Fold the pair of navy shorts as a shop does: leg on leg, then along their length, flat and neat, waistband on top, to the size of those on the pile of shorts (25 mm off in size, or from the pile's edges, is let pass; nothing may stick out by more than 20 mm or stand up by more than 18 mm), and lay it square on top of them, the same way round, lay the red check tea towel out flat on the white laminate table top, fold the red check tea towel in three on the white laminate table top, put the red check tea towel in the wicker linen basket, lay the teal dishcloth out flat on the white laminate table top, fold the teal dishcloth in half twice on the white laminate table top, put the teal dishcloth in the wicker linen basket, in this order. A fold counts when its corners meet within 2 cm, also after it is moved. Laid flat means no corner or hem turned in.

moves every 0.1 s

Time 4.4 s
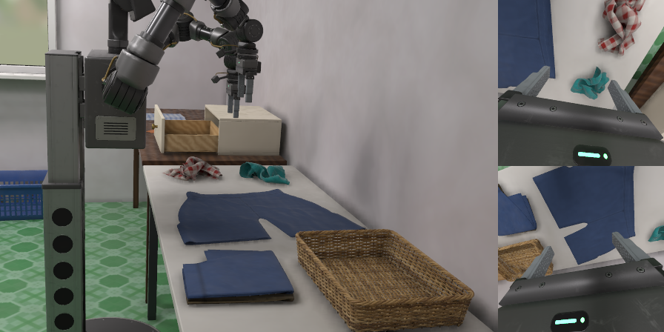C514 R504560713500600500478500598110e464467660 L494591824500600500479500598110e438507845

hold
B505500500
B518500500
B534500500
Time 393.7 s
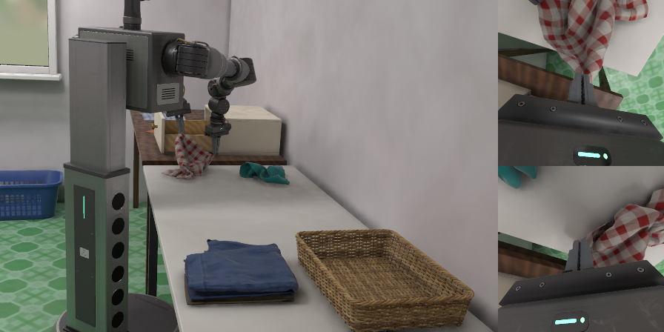C514 R475643877497600507435503424002e501548823 L436627896521598495406519472003e368527903

R502483493501498498500 L500496500501491501500
R504481493501498498500 L500496499501491502500
R504480493501497498500 L500496499501491502500
R503480492500497498500 L501495500500490501500
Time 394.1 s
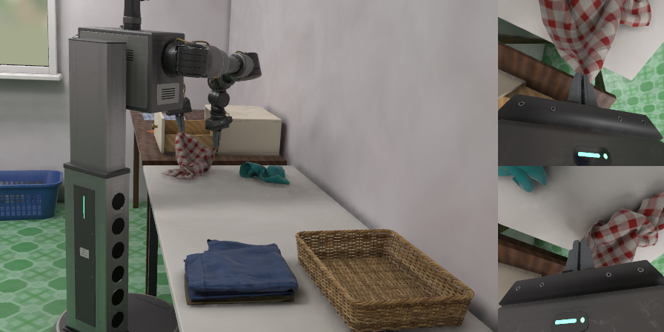C514 R476636875499600508437506422002e506542822 L436626896520598499410518461003e369526902

R503480492500498498500 L500494500500490501500
R503478492501498498500 L500493499501489502500
R504477492501498498500e509480496 L500492498501489502500
R504477491501497498500 L500491498501489502500
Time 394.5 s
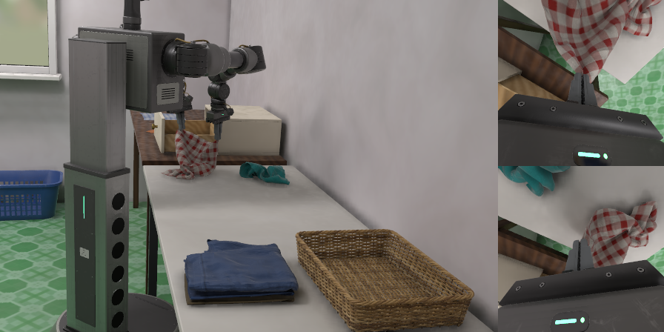C514 R478627871502600510440509420002e510535820 L436623896517598503417516447003e370524902

R503476491500497497500 L500490498501489502500
R503475491500497497500 L500490498501488502500
R503475491501497497500 L500489498501488502500
R503476491501497498500e505474494 L499489498501488502500
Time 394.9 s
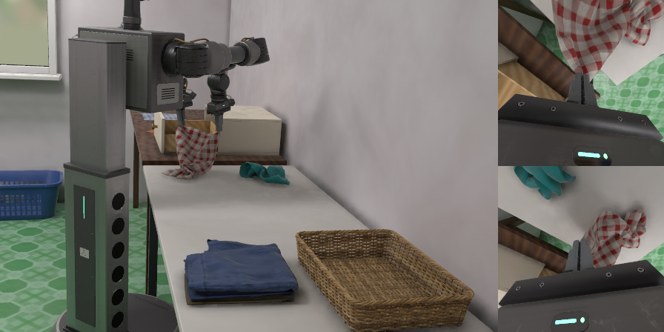C514 R479617867506599511444512418002e513527818 L436618895514599507426515434003e373522901

R504474492501498498500e501468495 L500488498501488502500
R504473491502499497500e501465493 L500487497501488502500
R503473491503499497500e501467492 L500486497501488502500
R503474490504500498500e503472490 L500486497501489501500
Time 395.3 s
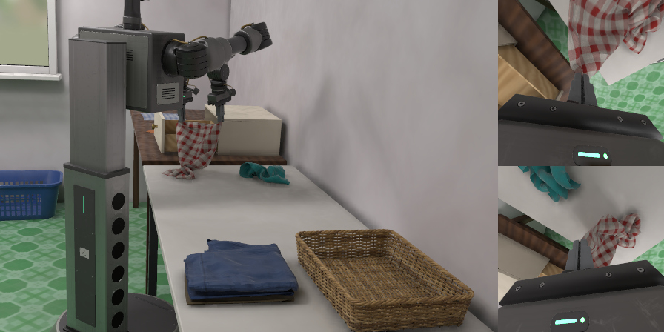C514 R481604863510598515447518417002e513513815 L436612894509599511440514421003e376518900

R503474490504500498500 L501485497502490501500
R504473490504500498500 L501482496503494499500
R504474491503500497500 L501481495504498498500
R502484494502500498500 L499487497
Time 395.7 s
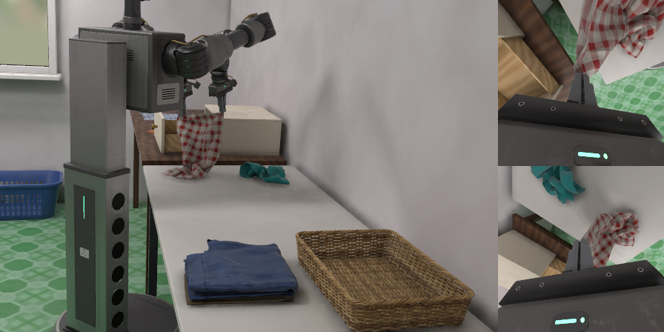C514 R482593859513597520447524418002e516503810 L436605892510598516447519418003e376513898

L499495498
R500500501
L501501501
hold
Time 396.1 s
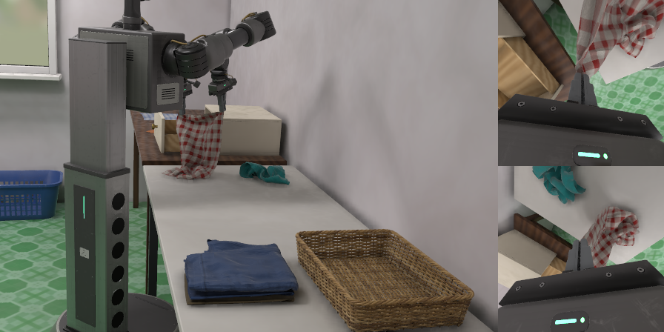C514 R482593859513597520447524418002e516503809 L436605892510598516447519418003e376512898

hold
L500499499
L500499499
hold
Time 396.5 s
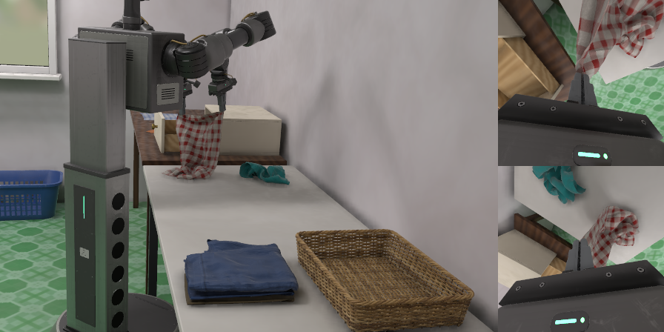C514 R482593859513597520447524418002e516503809 L436604892510598516447519418003e376512898

hold
R501489496502500499500e498484495 L500488496502500498500e499488497
R502477492504500498500e496470488 L500475492504500497500
R502471490504500497500e497469486 L499467489505500497500
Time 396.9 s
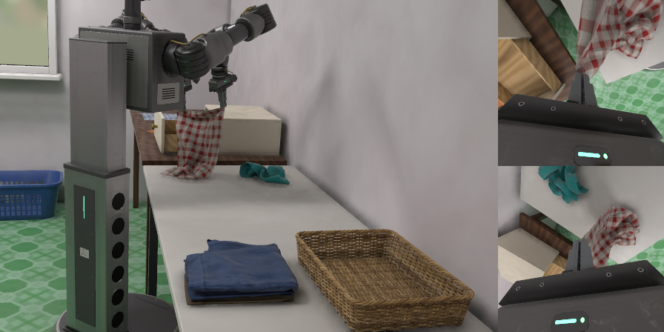C514 R483587858515596524448528419002e515496807 L436598890513597519447523418003e376507897

R502472490504500497500e500477486 L499465489505500497500
R503472493504500498500e501479486 L500464491505500497500e497470489
R504473495503500498500 L501465492504499498500e498463485
R503474495503500497500 L501465493504500498500e497464484
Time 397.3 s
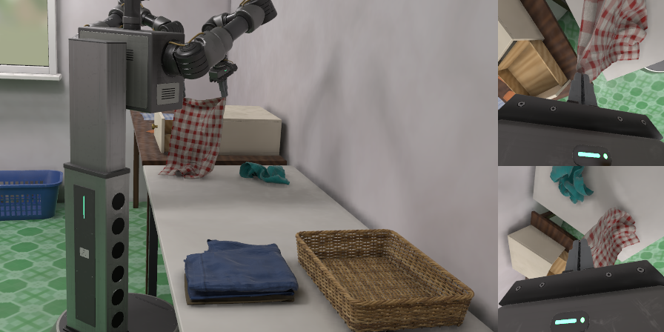C514 R484577855518594528449534421002e515487801 L436585887516595525448530420003e374494893

R502474495504500497500e495476485 L500465493505500497500e494470486
R502472496504500498500e492472483 L499466494505500497500e493475488
R502473497503500498500e493475483 L500467496504500498500e493477488
R503474498503500498500 L501469498503500498500e493474485
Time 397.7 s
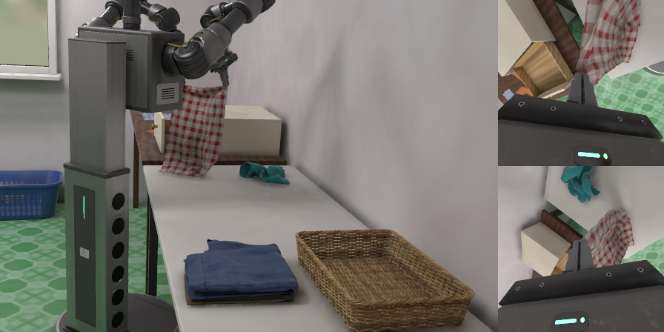C514 R485564853522592534451540423002e512476794 L436568884520593532450538422003e372483887

R503475499 L502472499503500498500e493472482
R504475498502500499500 L503472499503500498500e493475483
R504476498503500498500 L502472499503500498500e493482486
R504476498503500498500 L502473499503500498500
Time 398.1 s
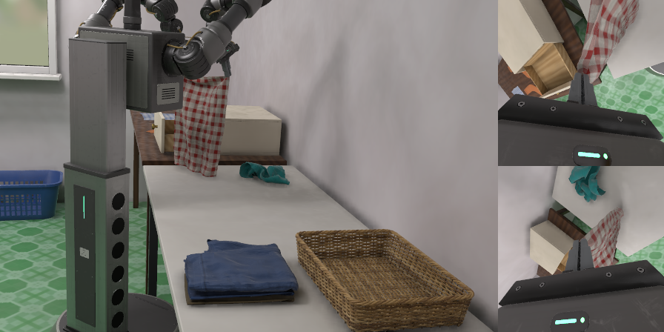C514 R486555852523590537451543424002e511470788 L437558884523591535451542424003e368472880

R503477499503500498500 L502473500503500498500
R504478500 L503475501503500499500
R504479500502500498500 L504475501503500499500
R505479500 L504477500503500498500
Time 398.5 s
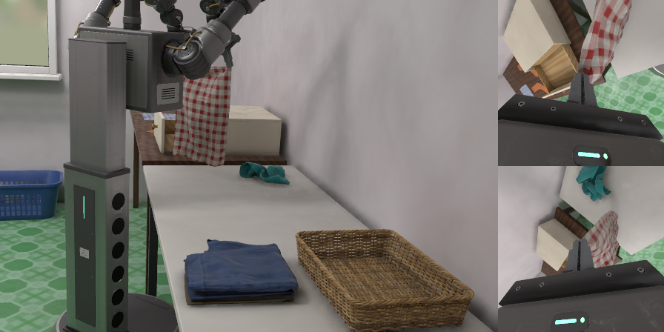C514 R488544852526588540453548426002e511466783 L438546884525588540452547426003e366467876

R504480500503500499500e493486485 L503477500503500498500
R503481500503500499500e490483483 L502478500e494485484
R503482500502500498500e491486486 L502479500502500499500e494482480
R503483500502500499500 L502480500503500498500e495485484
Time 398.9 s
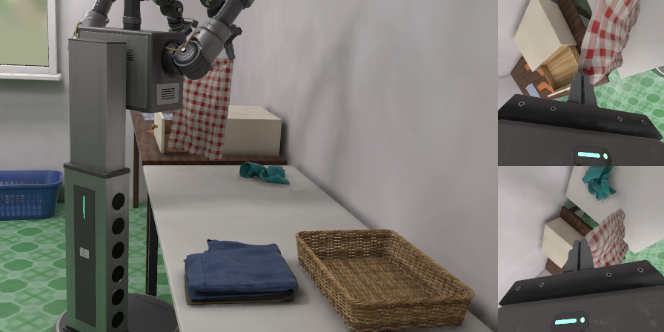C514 R489537852527586542453550427002e507461776 L439538884527587542453550427003e363461870

R504484501502500499500 L503482501e496491490
R504486501 L504484502502500499500
R503488501501500499500 L503487502
R501492501 L502491501501500499500
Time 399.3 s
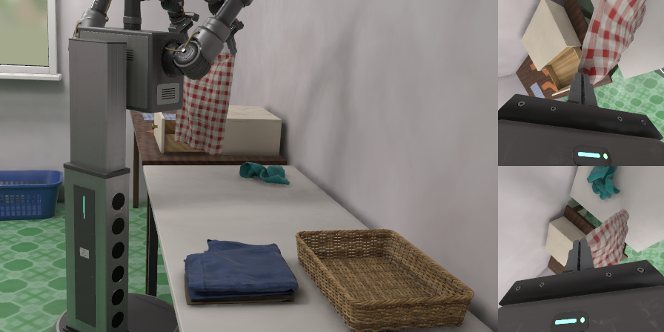C514 R491531852528585544454552428002e507459773 L441531885528585544454553429003e362458866

hold
hold
R500500500
L500501500
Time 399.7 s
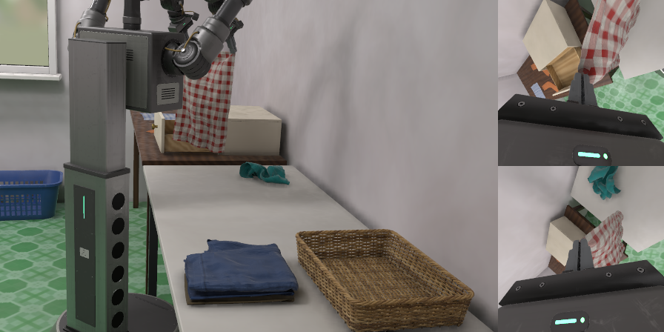C514 R491530852528585545454553428002e507458773 L441530885529585545454553429003e362458866

hold
hold
R500500500
hold
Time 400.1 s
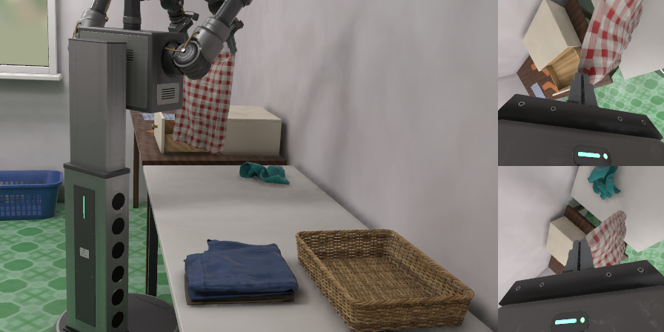C514 R491530852528585545454553428002e507458773 L441530884529585545454553429003e362458866

hold
hold
hold
hold
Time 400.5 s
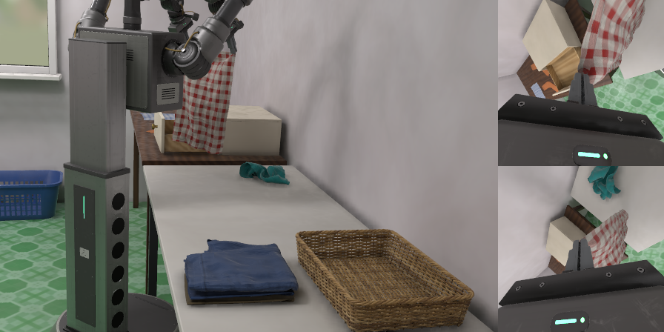C514 R491530852528585544454553428002e507458773 L441530885529585545454553429003e362458866

hold
hold
hold
hold
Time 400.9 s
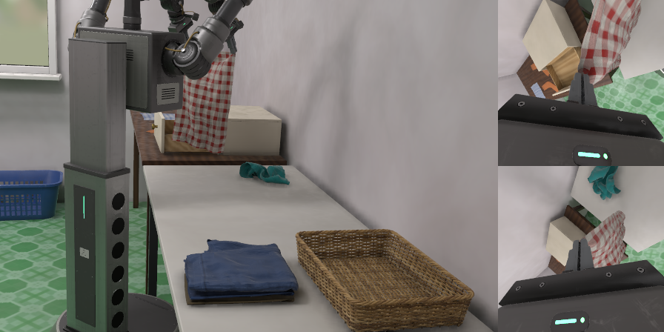C514 R491530852528585544454553428002e507458773 L441530885529585545454553429003e362458866

hold
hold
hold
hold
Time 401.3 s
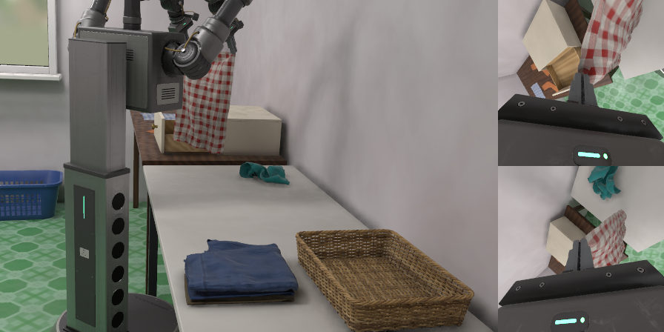C514 R491530852528585544454553428002e507458773 L441530885529585545454553429003e362458866

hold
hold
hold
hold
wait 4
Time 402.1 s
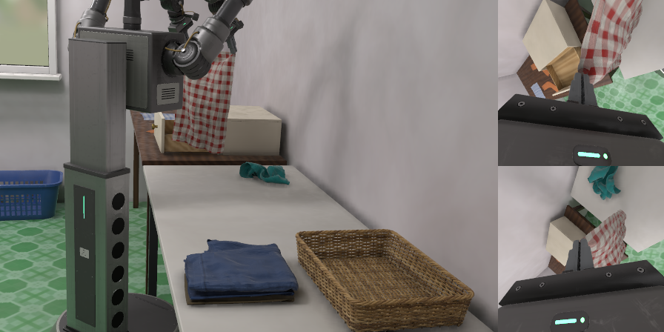C514 R491530852528585544454553428002e507458773 L441530885529585545454553429003e362458866

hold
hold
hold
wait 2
B499500498
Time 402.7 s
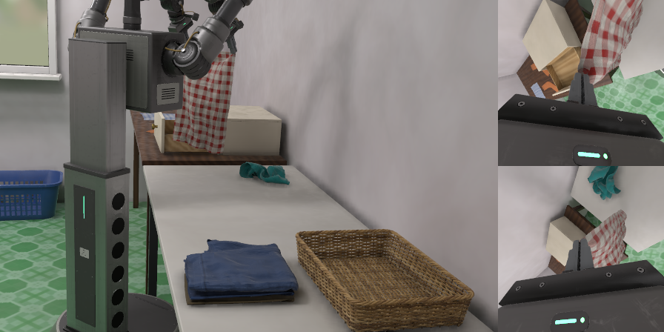C514 R491530852528585544454553428002e507458773 L441530885529585545454553429003e362458866

B496500490
B491500478
R501499497 B485500465
L501498496 B480501454
